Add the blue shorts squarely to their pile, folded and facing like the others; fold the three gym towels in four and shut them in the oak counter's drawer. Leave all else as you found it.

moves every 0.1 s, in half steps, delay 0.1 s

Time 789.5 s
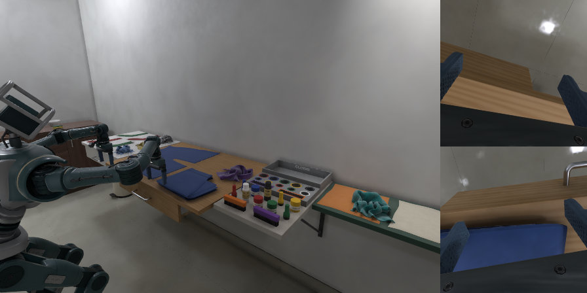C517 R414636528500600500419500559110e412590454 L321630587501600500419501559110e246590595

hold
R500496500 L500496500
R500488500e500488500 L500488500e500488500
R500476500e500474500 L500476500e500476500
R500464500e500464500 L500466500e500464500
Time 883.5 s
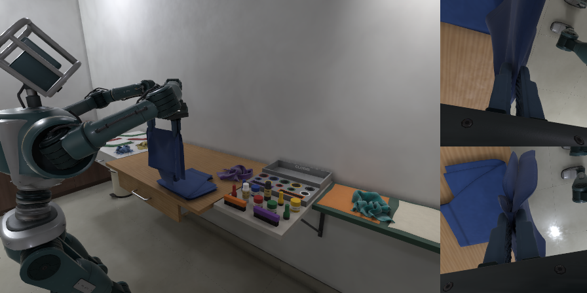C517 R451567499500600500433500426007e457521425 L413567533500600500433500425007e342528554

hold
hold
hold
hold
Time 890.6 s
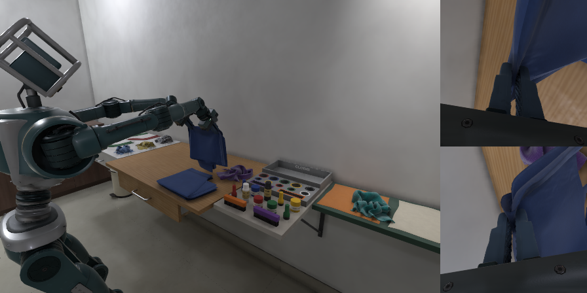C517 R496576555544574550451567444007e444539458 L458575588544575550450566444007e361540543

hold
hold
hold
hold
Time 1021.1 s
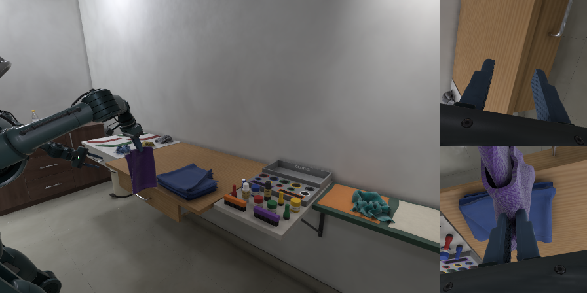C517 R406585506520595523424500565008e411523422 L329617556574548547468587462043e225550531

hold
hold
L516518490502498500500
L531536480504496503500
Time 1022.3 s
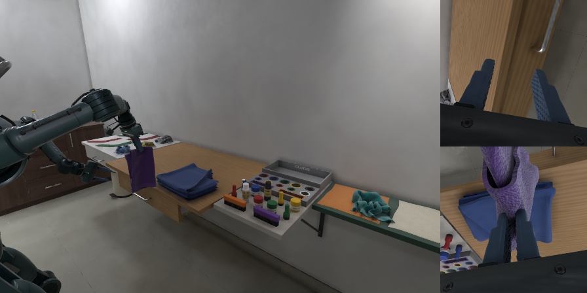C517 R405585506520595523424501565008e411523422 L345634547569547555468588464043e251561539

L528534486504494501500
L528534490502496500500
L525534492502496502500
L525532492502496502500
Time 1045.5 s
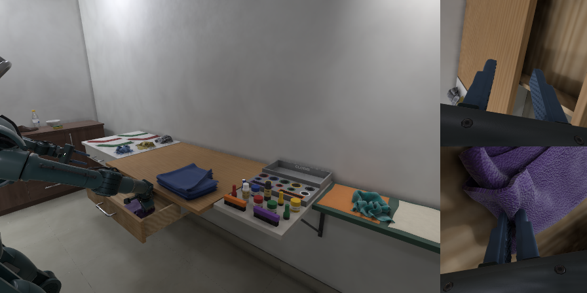C517 R397672518475585546435450557007e402588429 L309614561578545543468588466039e204553515

R511500492491500493500
R511500492493500493500
R513502492493500493500
R513500492491500491500
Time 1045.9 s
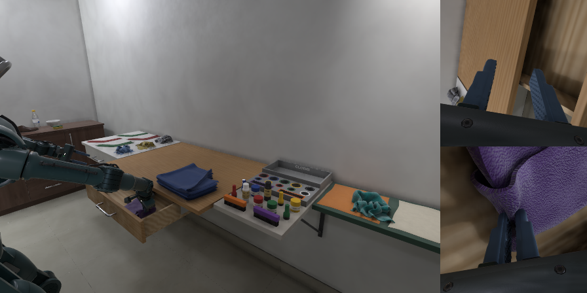C517 R399673516479589541432457560007e403586430 L309614561578545543468588466039e204553515

R513498494491500491500
R511500492491500493500
R507500495495500495500
R502500498
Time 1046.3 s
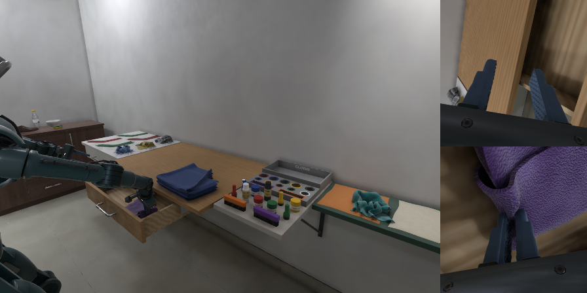C517 R402672515485592535430465562007e403583431 L309614561578545543468588466039e204553515

hold
hold
R500500500500500500505
hold
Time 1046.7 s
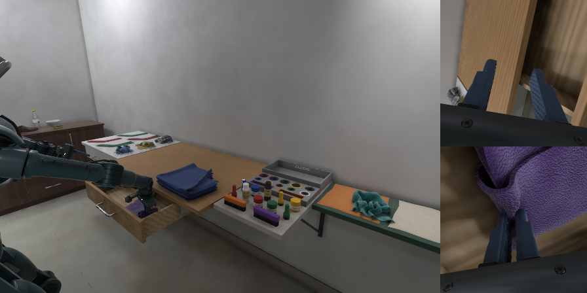C517 R402672515485593535430466562008e403583432 L309614561578545543468588466039e204553515

hold
hold
R500500500500500500512
hold
hold
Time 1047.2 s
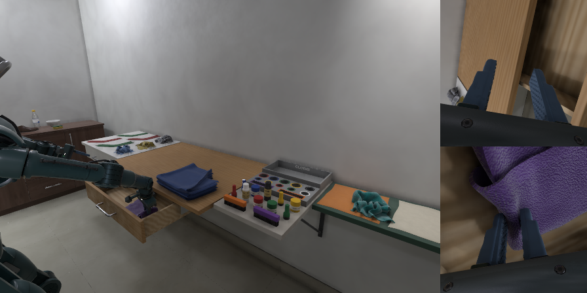C517 R402672515485593535430466562021e403583431 L309614561578545543468588466039e204553515

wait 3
R500498500
R502492498
R505484497
R505476495
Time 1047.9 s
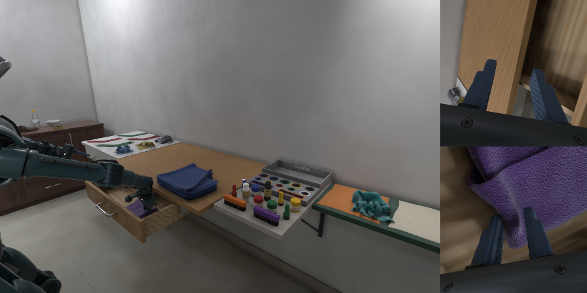C517 R402672515485593535430466562024e404583431 L309614561578545543468588466039e204553515

R505470495e519472493
R505464497
R505460497496500497500
R503456496489498494500
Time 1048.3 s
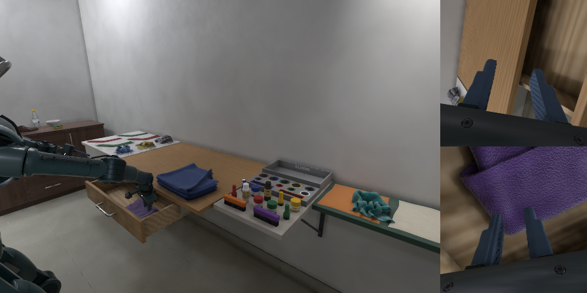C517 R403667513486593535430466562024e408577429 L309614561578545543468588466039e204553515

R500450498483498491500
R496444499481498491500
R496440499481496489500
R496440501483496489500
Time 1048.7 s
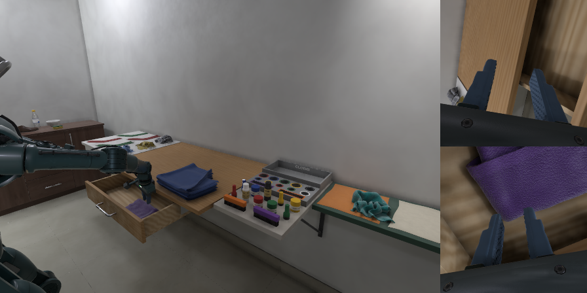C517 R403655513491596525428476565024e409568432 L309614562578545543468588466039e204553515

R494444501485498494514
R488450502486498498500
R483454504490498501525
R479454503490498501500
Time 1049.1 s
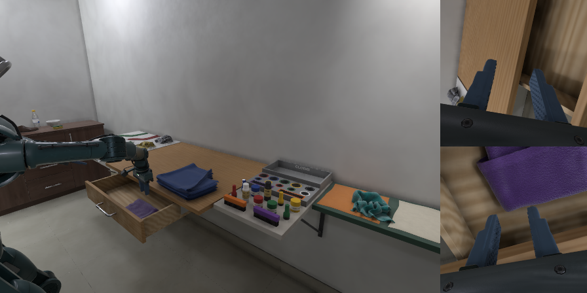C517 R402643513495599513425487565037e407560436 L309614561578545543468588466039e204553515

R472456500490496501521
R465458501490496499500
R462460500490498501520
R456460500490498501500
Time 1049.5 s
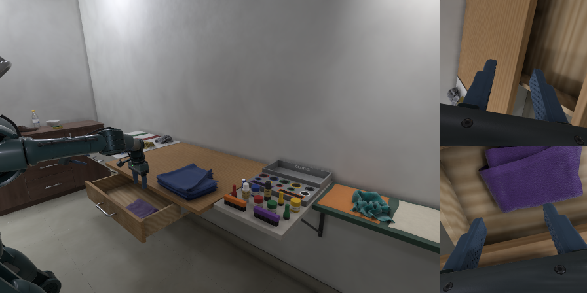C517 R396633514495600506424492564067e405555439 L309614561578545543468588466039e204553515

R454460499490498501520
R447462500490498501500
R445466502490498501520
R441470501490498501500e472478522
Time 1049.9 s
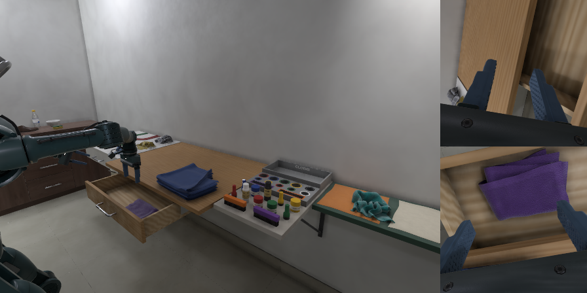C517 R386624514495600499423497563096e402550443 L309614561578545543468588466039e204553515

R454476499492498501500e477480519
R478488499
hold
hold
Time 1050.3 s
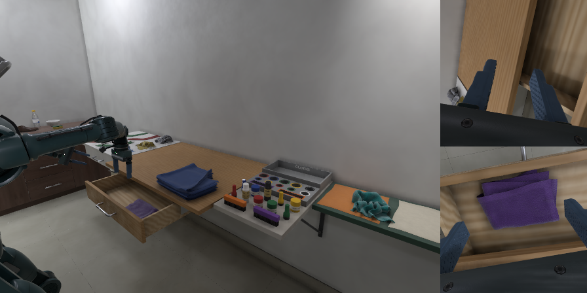C517 R377619514495600493422500562110e397546447 L309614561578545543468588466039e204553515

hold
R495490491 L503490490489498494506
R493478481502500498500 L507478479479496491511
R491472476 L508474475477494491500
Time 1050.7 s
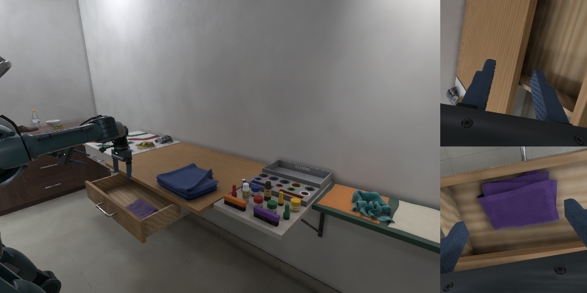C517 R376619513494600493422500562110e398546446 L309613561579545542469588463045e203553515

R489474478 L507474477477494491505
R489474478500500500500 L509474477475494490500
R487474478 L509474477475494490506
R489472476502500498500 L510474475475494492500
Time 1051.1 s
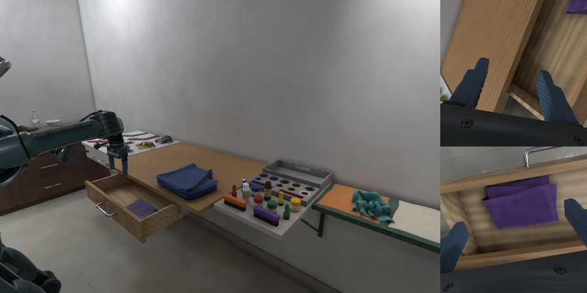C517 R374613508495600494422500562110e401541443 L311608556581546537478582447055e202550513

R489474476 L510472475475494490505
R489472478 L509474477477494491500
R487474478500500500500 L509472477477494489506
R489474478 L507474477475494490500e501476496
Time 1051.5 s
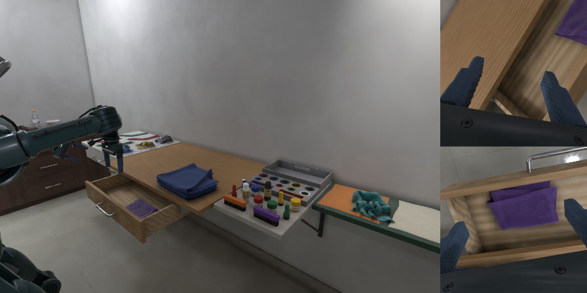C517 R372607503496600496422500562110e404536439 L313602550582547532486571431066e202545512

R489474478500500498500 L509474477475494490505e502470498
R489472478502500498500 L509476477475494490500e504472499
R489474478 L509474477477494491505e501476496
R489474476 L508472475477494491500e501478494
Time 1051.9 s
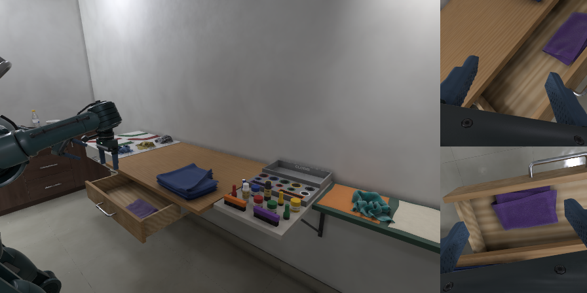C517 R369601498497600497422500562110e406532436 L314597545584547527494558419077e202540512

R489474476500500498500 L508474475477494489506e499480494
R489474478 L509474477475494488500e497482493
R489474478 L509474477475494490505
R489474478502498500500 L509474477475494490500
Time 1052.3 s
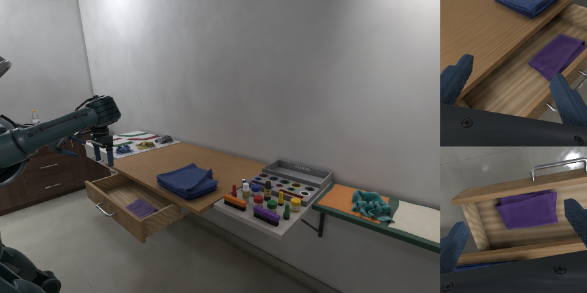C517 R367595493498600498422500562110e407528432 L316591540587544523502543410088e202535510

R489472478 L509472477477494491506
R487474478 L507472477477494491500
R489474478500500498500 L507472477475494490505
R489474478 L509474477475494488500
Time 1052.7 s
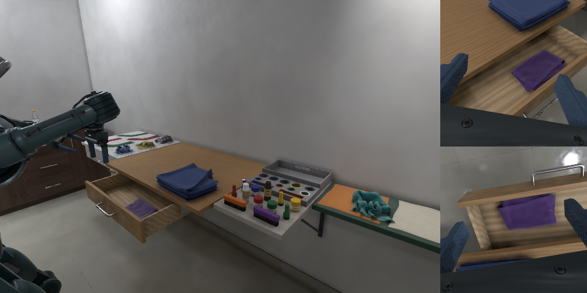C517 R364590489498600499421500562110e408524429 L318585535589542519508525404099e202532509

R489472476502500498500 L509474477477494489505
R489474478e498476484 L509474477477494491500
R489476480 L507474479477494491500
R494484487 L504484486485496494500
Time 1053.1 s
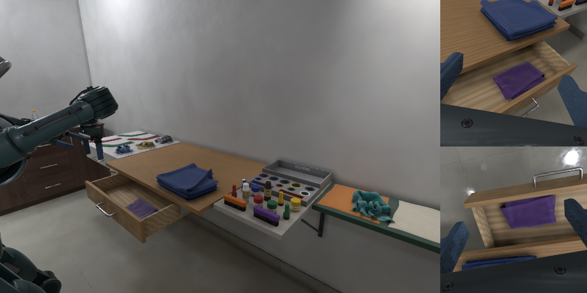C517 R362584484500600500421500562110e408520425 L320580530591539516513509401109e201531507

hold
hold
hold
hold
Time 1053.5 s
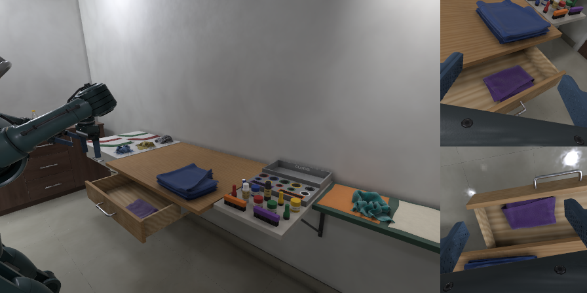C517 R361582482500600500421500562110e408519424 L320577528592537514516499401109e200531506

hold
B501499500
B501497500
B502495500
B503492500
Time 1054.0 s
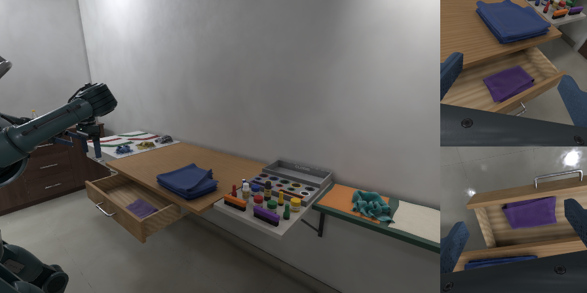C517 R362582482500600500421500562110e408519424 L321577528592537514516500401109e201531506

B504490500
L502500500 B505487500
B506485500
B506483500
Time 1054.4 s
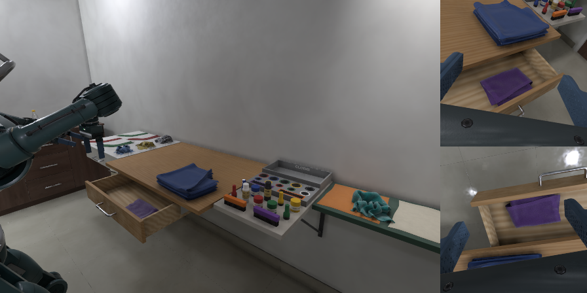C517 R367582480500600500421500562110e413519422 L326577526592537514515500401109e205531505

B507481500
B508479500
B509477500
B510476500
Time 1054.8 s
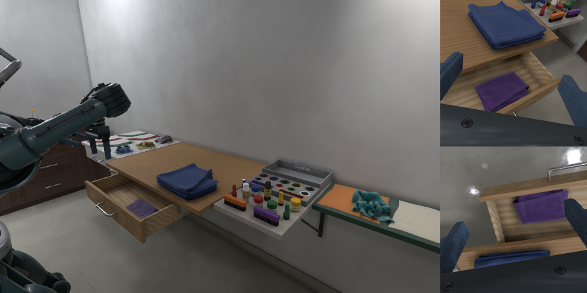C517 R375582477500600500421500562110e421519419 L335577523592537514516500401109e213531502

B510474500
B511472500
B512470501
B512468501
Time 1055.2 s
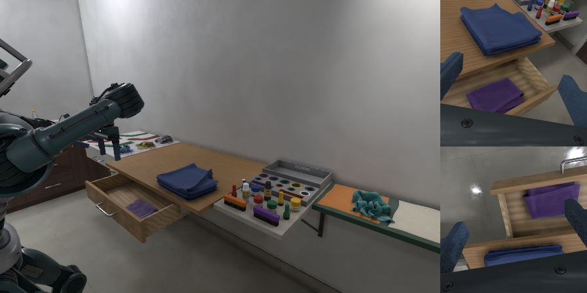C517 R387582473500600500421500562110e432519415 L346577518592537514516500401109e225531498

B512467500
B513466500
B514465500
B514464500
